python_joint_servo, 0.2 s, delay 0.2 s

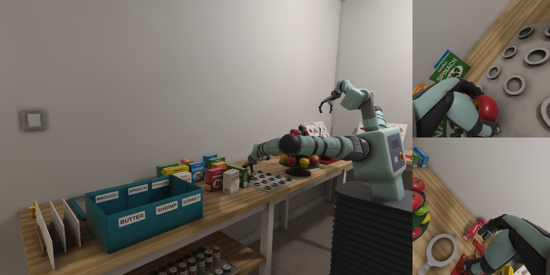R joints 127 94 -60 105 143 -124 87, 454 -299 413, 0 0 -100, 100 0 0, 51, tips 12 7 104, 18 71 105, 4 71 105. L joints 79 86 -77 99 84 -47 50, 597 358 36, 0 0 -100, -99 12 0, 51, tips 13 -7 105, 18 -70 105, 4 -70 105. Torso joints 155. Base. Camera -306 1463 479, 75 -64 -15, -65 -76 1
right.servo_j([2.212, 1.632, -1.049, 1.837, 2.495, -2.163, 1.511])
right.gripper.move(0.051)
right.move_thumb(0.012, 0.007, 0.104)
right.move_index(0.018, 0.071, 0.105)
right.move_middle(0.004, 0.071, 0.105)
left.servo_j([1.381, 1.501, -1.341, 1.735, 1.466, -0.821, 0.867])
left.gripper.move(0.051)
left.move_thumb(0.013, -0.007, 0.105)
left.move_index(0.018, -0.070, 0.105)
left.move_middle(0.004, -0.070, 0.105)
torso.move(0.155)
base.move(0.000, 0.000, 0.000)

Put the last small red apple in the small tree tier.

right.gripper.move(0.052)
right.move_thumb(0.012, 0.006, 0.104)
right.move_middle(0.003, 0.071, 0.105)
left.gripper.move(0.033)
left.move_thumb(0.013, -0.012, 0.105)
left.move_index(0.018, -0.066, 0.105)
left.move_middle(0.004, -0.068, 0.105)
base.move(0.000, 0.000, -0.001)
